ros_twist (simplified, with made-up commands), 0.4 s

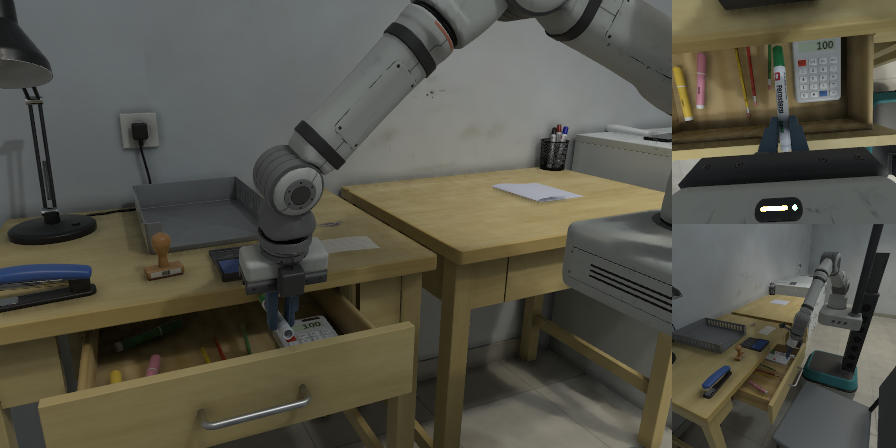R 235 638 119, 27 0 -96, 0 -100 0, 14. Camera -412 816 468, 88 -36 -30, -38 -93 0

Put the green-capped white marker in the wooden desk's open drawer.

twist: {linear: {x: 0.054, y: 0.000, z: -0.042}, angular: {x: 0.01, y: 0.62, z: 0.00}}
gripper: {position: 0.000}
